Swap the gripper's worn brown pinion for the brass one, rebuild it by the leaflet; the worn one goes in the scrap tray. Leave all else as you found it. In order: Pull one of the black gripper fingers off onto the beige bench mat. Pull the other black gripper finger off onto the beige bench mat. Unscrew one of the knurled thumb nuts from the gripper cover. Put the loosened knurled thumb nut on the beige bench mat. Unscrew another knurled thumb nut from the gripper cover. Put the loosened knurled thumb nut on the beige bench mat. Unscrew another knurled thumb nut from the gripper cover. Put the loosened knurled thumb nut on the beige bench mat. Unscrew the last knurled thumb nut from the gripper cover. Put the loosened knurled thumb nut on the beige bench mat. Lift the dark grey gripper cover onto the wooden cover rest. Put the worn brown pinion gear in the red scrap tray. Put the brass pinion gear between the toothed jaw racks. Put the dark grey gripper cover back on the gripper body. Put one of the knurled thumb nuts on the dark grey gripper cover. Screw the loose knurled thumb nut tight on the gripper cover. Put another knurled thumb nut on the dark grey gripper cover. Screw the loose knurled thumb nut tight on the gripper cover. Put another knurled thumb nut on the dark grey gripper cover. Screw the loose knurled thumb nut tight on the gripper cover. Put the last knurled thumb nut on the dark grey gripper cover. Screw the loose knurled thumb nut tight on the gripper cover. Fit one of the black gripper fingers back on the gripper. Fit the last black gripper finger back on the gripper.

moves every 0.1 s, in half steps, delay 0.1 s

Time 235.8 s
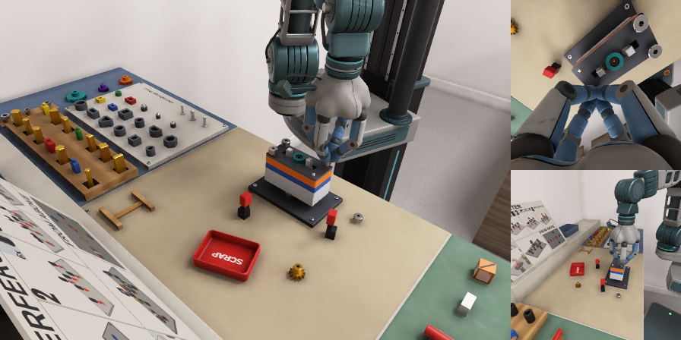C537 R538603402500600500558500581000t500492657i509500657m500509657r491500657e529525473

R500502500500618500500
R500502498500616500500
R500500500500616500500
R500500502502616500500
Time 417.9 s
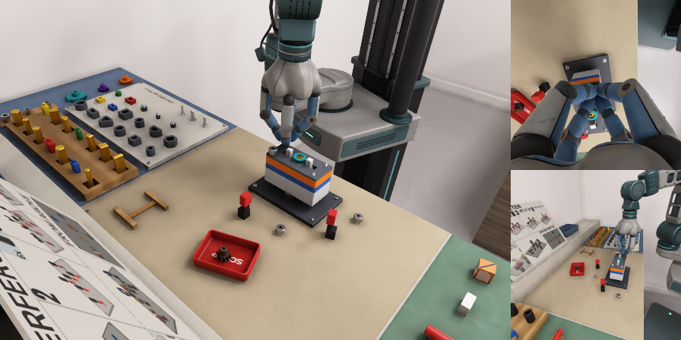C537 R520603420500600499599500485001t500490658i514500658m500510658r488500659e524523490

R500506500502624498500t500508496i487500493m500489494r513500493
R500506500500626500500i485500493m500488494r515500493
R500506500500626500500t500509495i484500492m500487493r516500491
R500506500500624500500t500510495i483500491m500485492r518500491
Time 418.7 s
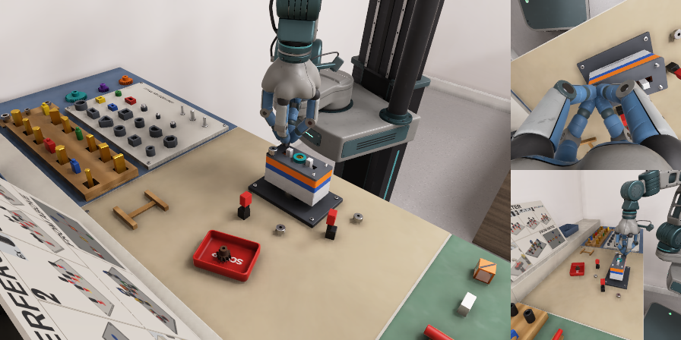C537 R520603419500600500453500411000t500491657i511500658m500509657r489500658e531524489

R500508500500624500500t500514492i477500487m500480488r523500486
R500506500500624500500i476500486m500479487r524500485
R500506500500626500500t500515491i475500485m500478486r525500484
R500508500500626500500t500516490i475500483m500476485r526500483
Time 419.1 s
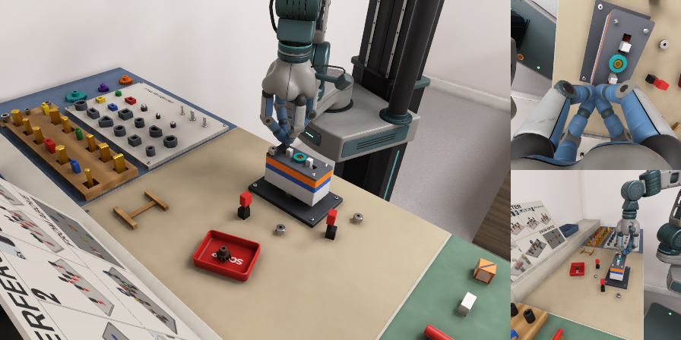C537 R520603419500600500402500481000t500491657i511500658m500509657r490500658e536524488

R500508500500624500500t500517490i474500482m500475484r527500482
R500506500500624500500i473500481m500474483r528500481
R500506500500624500500t500518489i472500481m500473482r529500480
R500508500500626500500t500519488i471500480m500472481r530500479
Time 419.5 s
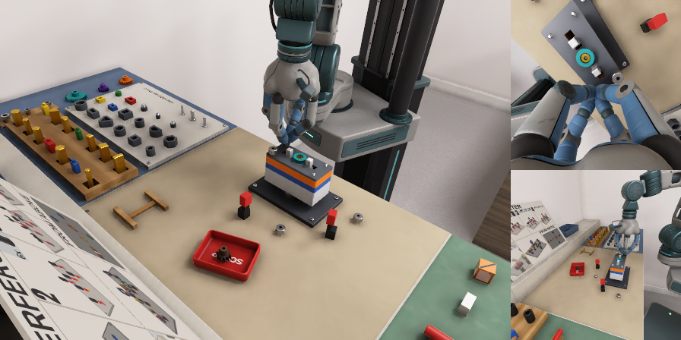C537 R520603419500600500424500565000t500491657i510500658m500509657r490500658e543524486

R500506500500626500500i470500479m500471480r531500479
R500506498500616500500t500520487i469500478m500470479r532500477
R500506498500574500500t500521487i468500477m500470478
R500506500500530500500t500522486i467500476m500469477r533500475
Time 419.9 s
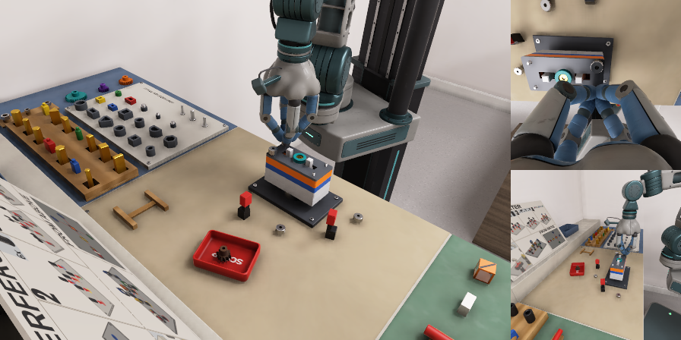C537 R520603420500600500501500600000t500491657i510500658m500509657r490500658e549524484

Rt500522485i466500475m500468476r534500474
Rt500523485i465500474m500467475r535500473
R500504500500492500500t500524484i465500473m500466474r536500472
R500492500500452500500i464500471m500465472r537500471
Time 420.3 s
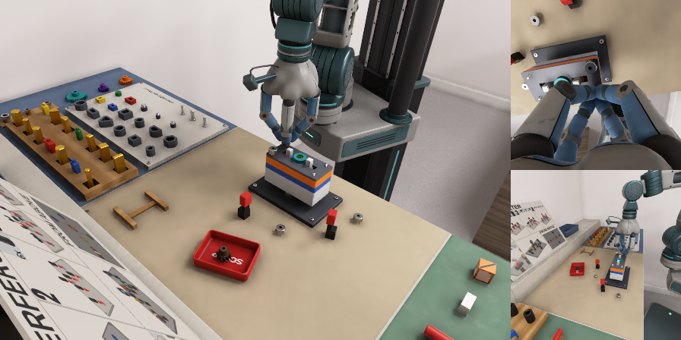C537 R520603420500600500514500599000t500491657i510500657m500509657r490500658e550524483

R500480500500406500500t500525483i463500471m500464472r538500470
R500478500500384500500t500525482i462500469m500463470r538500469
R500492500500378500500t500525482
R498500498500378500500i461500468m500463469r539500467
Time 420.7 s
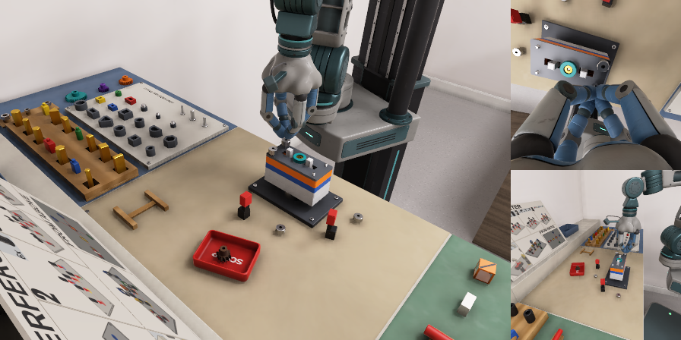C537 R520600420500600500459500591000t500492657i510500657m500508656r490500658e547524485

R498502500500378500500t500526481i460500466m500462468r540500466
R500500502500378500500m500461467r541500465
R500502502500378498500t500527480i459500464m500461466r542500464
R500502500500378498500i458500464m500460465r542500463
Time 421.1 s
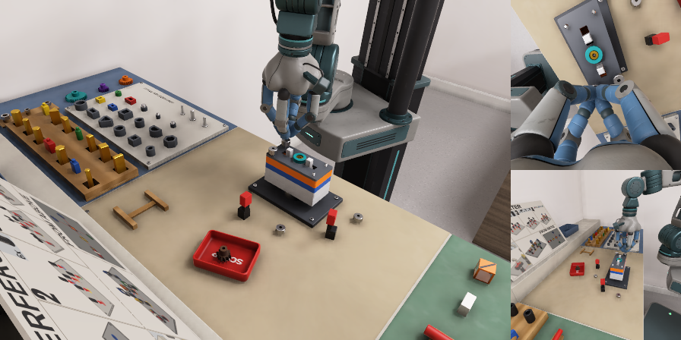C537 R519600419500600500407500535000t500492656i510500657m500508656r490500658e541524488

R498500500500378500500t500526481i460500466m500463468r540500466
R500500500500378500500t500520486i467500475m500469476r533500474
R500500500500378500500t500515490i475500482m500477483r525500482
R500502500500378500500t500509494i484500489m500485490r517500489
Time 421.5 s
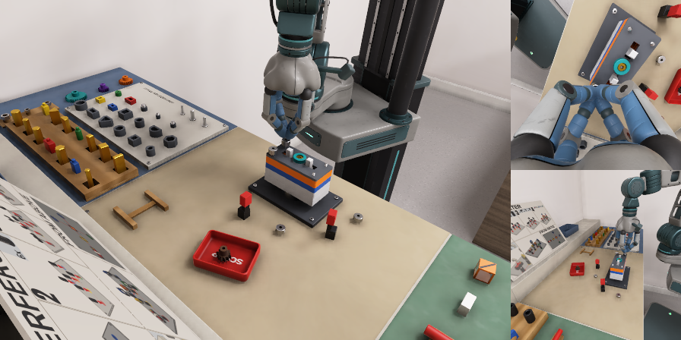C537 R520601419500600500420500440000t500492656i510500657m500508656r490500658e535524489

R500502500500378500500t500503498i493500495m500495496r508500495
R500500500500378500500t500500499i497500498m500499499r504500498
R500500500500378500500r504500497
R500502500500378500500r504500497
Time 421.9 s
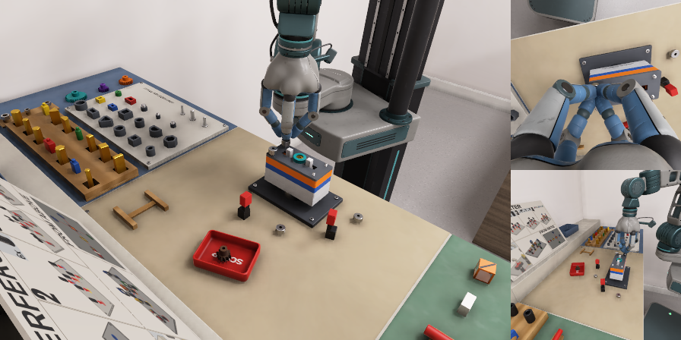C537 R520601419500600500486500401000t500490657i512500657m500510656r489500658e530524490

R500502500500378500500m500497498
R500500500502378500500
R500500500500378500500
R500502500500378500500
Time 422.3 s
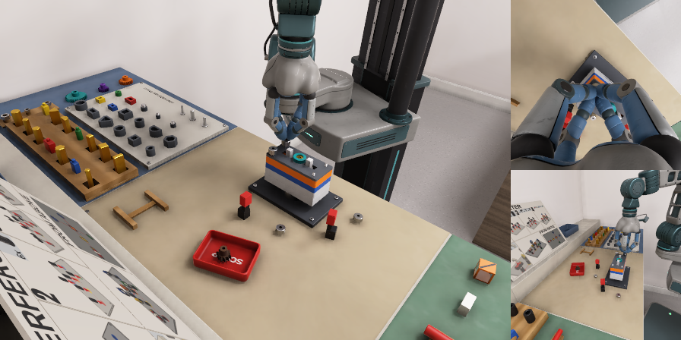C537 R520601419500600500576500436002t500489656i512500658m500510656r488500657e526523490

R498502502500378500500
R500500500500378500500
R500500500500378500500
R500500500500378500500
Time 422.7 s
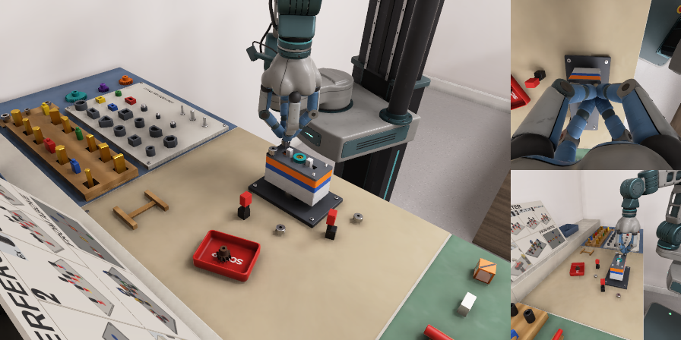C537 R520601419500600500598500519002t500489656i512500658m500510656r488500657e523523490

R500502500500386500500
R500512500500428500500
R500518500498480500500
R500514502498544500500
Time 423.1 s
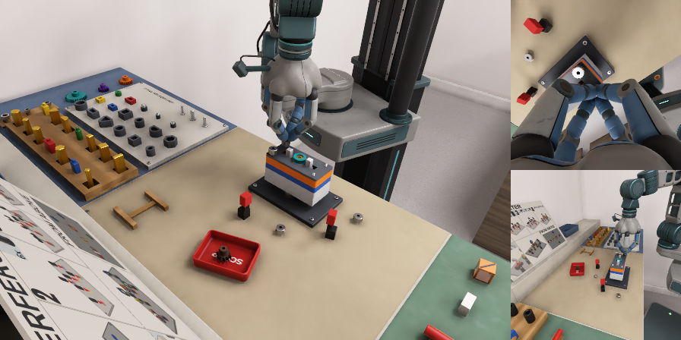C537 R520602419500600500558500581002t500489656i512500658m500510656r488500657e521523490

R500506502500596500500
R500506500500620500500t500513493i480500487m500482489r521500487
R500506500500624500500t500511495i483500490m500485492r518500490
R500506500500624500500i483500490m500484492r518500490
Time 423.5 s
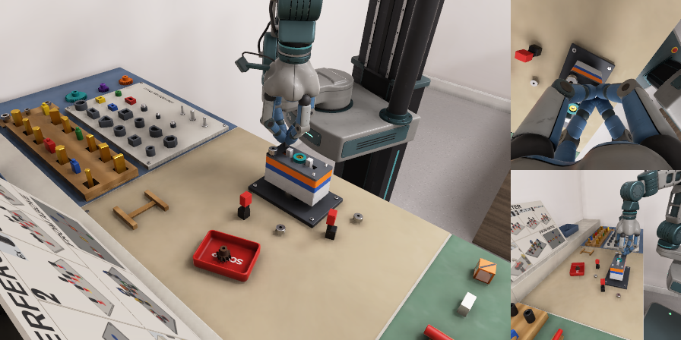C537 R520604419500600500592500540000t500490656i511500657m500509656r489500657e522523490

R500506500500626498500t500511495i482500490m500483491r519500490
R500506500500626498500t500512494i480500489m500482490r520500489
R498506500502624500500i479500488m500481489r522500488
R500506498502624500500t500513493i478500487m500479488r523500487
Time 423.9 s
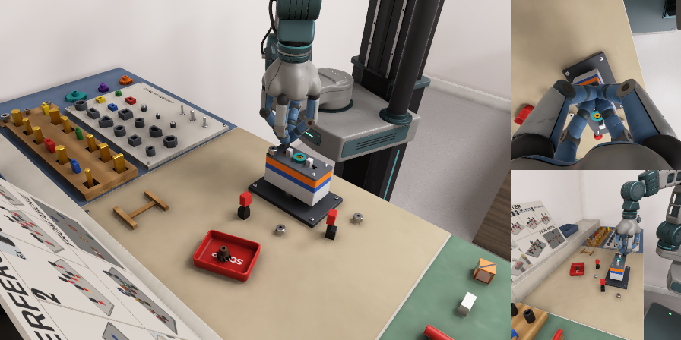C537 R520603420500600499588499453000t500491656i511500657m500509656r489500657e524523490

R500506500502626500500t500514492i476500486m500478487r524500485
R498506500500624500500t500516492i475500485m500477486r526500484
R500508500500624500500t500516491i474500484m500476485r527500483
R500508500500626500500t500517490i473500482m500475483r528500482
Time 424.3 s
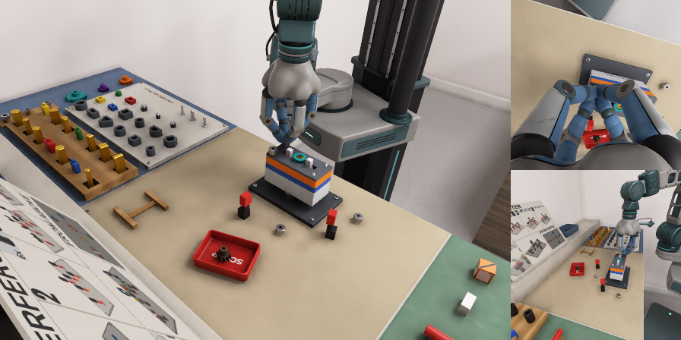C537 R520603419500600500519500402000t500491657i510500658m500509657r490500658e528523490

R500508500500626498500t500518489i472500481m500474482r529500481
R500508500500624498500i471500480m500473481r530500480
R500508500500624500500t500519488i470500479m500472480r531500479
R500508500502624500500i469500478m500471479r531500477
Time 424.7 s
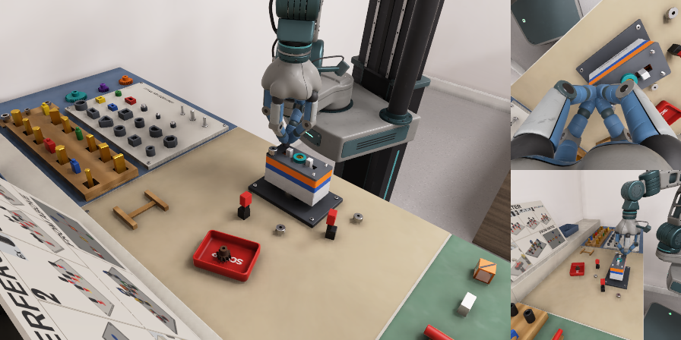C537 R520603419500600499435500424000t500491657i510500658m500509657r490500658e532524489

R500508500500624500500t500520487i468500477m500470478r532500477
R500508500500626500500t500521486i467500476m500469477r533500475
R500508500500626500500t500522486i466500475m500468476r534500475
R500508500500624500500t500522485i466500474m500467475r535500473
